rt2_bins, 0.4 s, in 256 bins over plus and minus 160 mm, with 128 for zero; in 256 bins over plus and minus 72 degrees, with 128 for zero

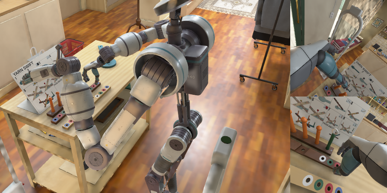R 661 -99 70, 0 10 -100, 100 4 0, 56, tips 22 20 153, 30 96 155, 6 97 154. L 620 341 383, 70 -44 -57, -47 -87 10, 119, tips 21 14 152, 30 -130 154, 6 -130 154. Base. Camera -439 1159 1182, 38 -70 -61, -88 -48 1

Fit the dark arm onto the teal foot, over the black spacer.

0 127 129 120 128 128 129 135 128 128 128 128 128 128 128 128 128 128 128 128 128 128 128 0 128 128 128 128 128 128 128 128 128 128 128 128
